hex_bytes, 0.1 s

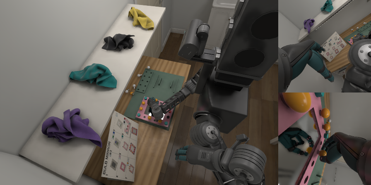R 9 1182 669, 43 60 67, -85 3 52, 21, tips 16 27 124, 24 64 125, 6 63 125, -10 43 56. L 140 675 120, 0 100 0, 93 0 -36, 96, tips 15 12 123, 21 -106 124, 4 -106 125, -13 -107 122. Base. Camera 1250, -9 84 54, 99 11 0

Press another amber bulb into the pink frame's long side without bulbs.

809802809800800800EED7F782C7E67FB7DC7F28067EB7F2800800800800800800800800800000800800800800800800800800800800800800800800800
